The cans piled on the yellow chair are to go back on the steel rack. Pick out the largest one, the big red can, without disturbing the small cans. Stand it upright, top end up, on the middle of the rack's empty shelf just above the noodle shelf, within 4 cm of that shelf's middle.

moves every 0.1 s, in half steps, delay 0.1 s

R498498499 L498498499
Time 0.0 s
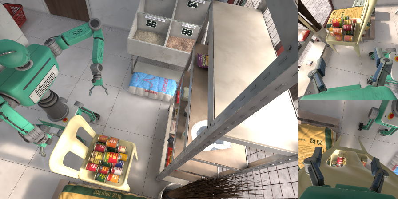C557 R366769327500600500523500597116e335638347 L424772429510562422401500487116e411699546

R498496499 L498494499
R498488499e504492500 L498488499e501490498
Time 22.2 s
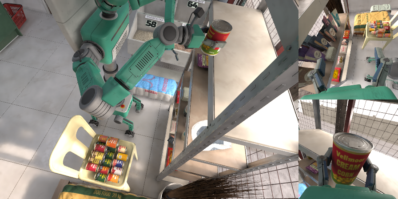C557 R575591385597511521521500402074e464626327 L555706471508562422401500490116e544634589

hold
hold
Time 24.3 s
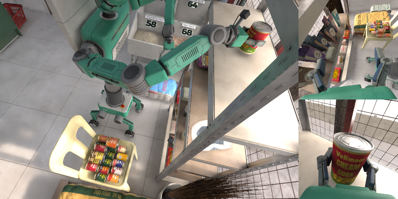C557 R622596398597511522522499402074e497623354 L555706471508562422401500490116e544634589

R507524503
R498518499
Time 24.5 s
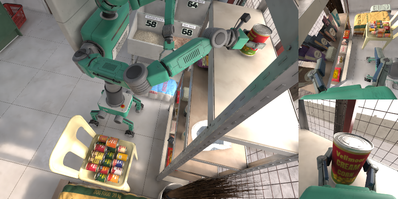C557 R625599398597511522522499402074e499625355 L555706471508562422401500490116e544634589

R494512500
R494506500
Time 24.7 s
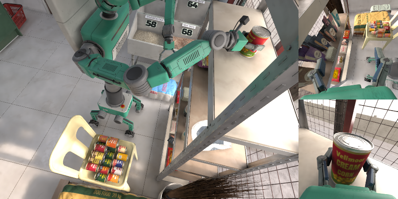C557 R625601398597510522522499402074e499626355 L555706471508562422401500490116e544634589

hold
hold
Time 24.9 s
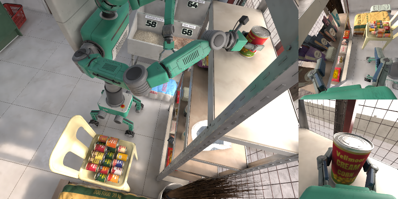C557 R625601398597510522522499402074e499626355 L555706471508562422401500490116e544634589

R497508501500500500534
hold
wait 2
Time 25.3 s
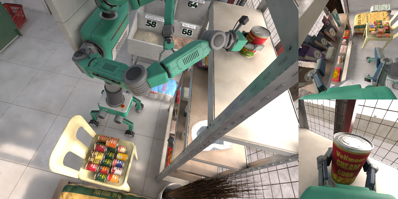C557 R625601398597510522522499402074e499626355 L555706471508562422401500490116e544634589

hold
R496498499
